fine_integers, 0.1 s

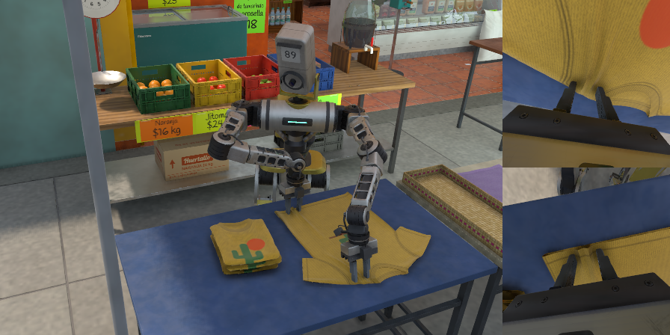R 290 2 14, 1 1 -100, -51 86 0, 37. L 660 218 16, 23 14 -96, -50 86 0, 37. Base. Camera 1924 -63 1091, -87 -6 -48, -7 100 2
29032,198,1424,-8327,30219,60,3742,66000,21772,1625,-7519,27783,1045,3671,0,0,0

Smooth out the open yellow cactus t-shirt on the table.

29023,106,923,-8329,30260,55,3599,65922,21843,1127,-7529,27843,1071,3582,10,0,-1
